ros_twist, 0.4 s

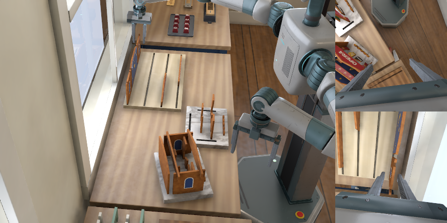R 711 -593 137, 4 0 -100, 97 -23 4, 44. L 399 445 258, 0 0 -100, -81 58 0, 128. Base. Camera 878 1407 1343, -13 -75 -65, -99 15 3

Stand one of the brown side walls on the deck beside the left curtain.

right_twist: {linear: {x: 0.000, y: -0.001, z: -0.018}, angular: {x: -0.01, y: -0.01, z: 0.00}}
right_gripper: {position: 0.004}
left_twist: {linear: {x: 0.000, y: 0.000, z: 0.000}, angular: {x: 0.00, y: 0.00, z: 0.00}}
left_gripper: {position: 0.128}
cmd_vel: {linear: {x: 0.000, y: 0.000}, angular: {z: 0.000}}
